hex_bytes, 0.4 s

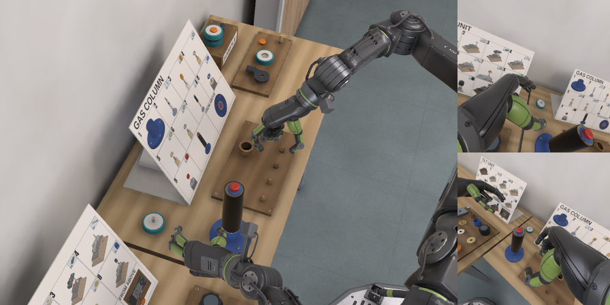R 156 1148 919, -2 94 -33, -100 0 5, 37, tips 15 11 114, 15 83 114, 6 43 74, -10 40 66, -21 39 59. L -16 1190 722, -8 53 84, 100 1 9, 73, tips 15 -3 124, 24 -91 125, 6 -91 125, -10 -40 66, -22 -39 59. Base. Camera 1427, 3 78 62, 100 -4 0

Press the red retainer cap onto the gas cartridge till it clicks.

done
